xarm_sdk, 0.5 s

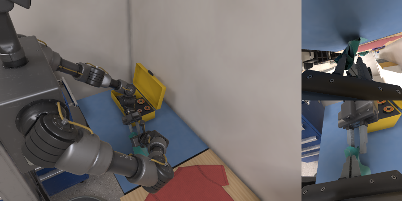R 460 49 100, 1 73 -68, 100 -1 0, 2. L 481 85 89, -18 -86 -48, 81 -41 41, 29. Base. Camera 88 -672 1072, 41 64 -65, 85 -52 3
right.set_servo_cartesian([459.9, 48.8, 100.4, 179.9, -47.1, 89.5])
right.set_gripper_position(18)
left.set_servo_cartesian([481.1, 84.8, 88.8, 139.1, 50.7, 29.7])
left.set_gripper_position(226)
base.move(0.0, 0.0, 0.0)

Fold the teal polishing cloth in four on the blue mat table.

right.set_servo_cartesian([459.8, 48.7, 100.2, 179.9, -47.1, 89.5])
right.set_gripper_position(0)
left.set_servo_cartesian([483.1, 78.6, 88.7, 137.5, 47.2, 22.6])
